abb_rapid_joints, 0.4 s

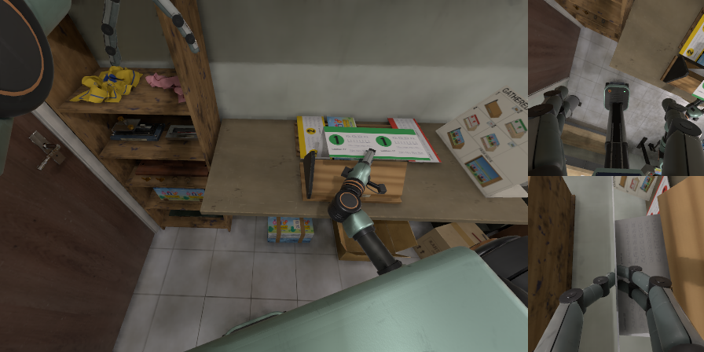R joints -16 20 112 112 59 85, 478 -499 264, 62 -78 0, 0 1 -100, 0, tips 0 -6 144, 12 6 145, -12 6 146. L joints 114 -18 2 8 -115 110, 621 40 589, 0 0 -100, 0 -100 0, 126, tips 0 75 145, 12 -74 147, -12 -74 147. Torso joints 857. Base. Camera 125 -25 771, 58 -19 -79, -31 -95 0
T_ROB_R: MoveAbsJ [-16.4,19.8,112.3,112.0,58.9,84.8], vmax, fine, tool0;
T_ROB_R: g_MoveTo 0.0;
T_ROB_R: Set_thumb [0.0,-6.0,144.3];
T_ROB_R: Set_index [11.5,6.4,145.4];
T_ROB_R: Set_middle [-11.5,6.1,145.7];
T_ROB_L: MoveAbsJ [114.2,-18.0,2.0,8.0,-115.0,110.0], vmax, fine, tool0;
T_ROB_L: g_MoveTo 126.1;
T_ROB_L: Set_thumb [0.0,75.2,145.4];
T_ROB_L: Set_index [11.5,-74.1,146.5];
T_ROB_L: Set_middle [-11.5,-74.1,146.5];
Set_torso [857.0];
Set_base [0.0,0.0,0.0];

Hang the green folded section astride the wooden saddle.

T_ROB_R: MoveAbsJ [-20.4,13.0,104.2,97.7,54.7,98.4], vmax, fine, tool0;
T_ROB_R: Set_thumb [0.0,22.1,125.2];
T_ROB_R: Set_index [11.5,-18.3,130.7];
T_ROB_R: Set_middle [-11.5,-18.0,132.4];
T_ROB_L: MoveAbsJ [114.3,-18.0,1.8,8.0,-114.9,110.0], vmax, fine, tool0;
Set_base [-0.1,-0.2,0.0];
